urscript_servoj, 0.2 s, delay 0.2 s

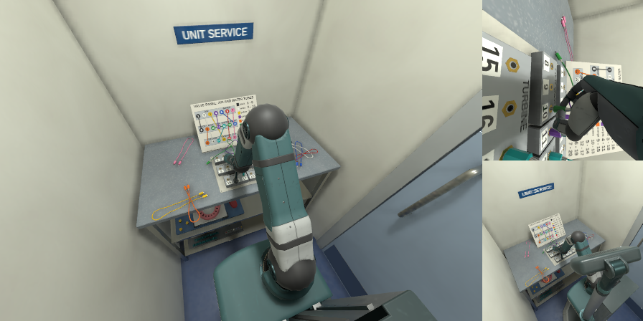R joints 1 35 122 -32 -50, 626 -23 50, 42 -46 -78, 80 60 7, 2, tips 17 34 106, 18 56 108, 6 45 63. Torso joints 639. Base. Head -19 47. Camera 15 147 740, 65 -22 -73, -32 -95 0
servoj([0.0117, 0.6142, 2.1355, -0.5555, -0.8681])
rq_move(251)
set_thumb([0.017, 0.034, 0.106])
set_index([0.018, 0.056, 0.108])
set_middle([0.006, 0.045, 0.063])
set_torso([0.639])
set_base([0.000, 0.000, 0.0000])
set_head([-0.3274, 0.8204])

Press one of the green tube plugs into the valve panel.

servoj([0.0114, 0.6334, 2.1494, -0.6110, -0.8583])
rq_move(255)
set_thumb([0.020, 0.057, 0.092])
set_index([0.023, 0.035, 0.093])
set_base([0.000, 0.000, -0.0002])
